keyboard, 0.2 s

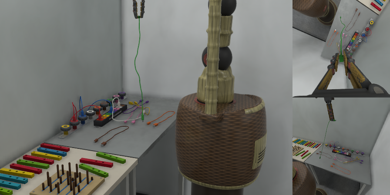R -38 150 2025, -2 99 15, -99 0 -12, 16. Base. Camera 734, 0 28 96, 100 0 0

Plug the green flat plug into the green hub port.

> x16
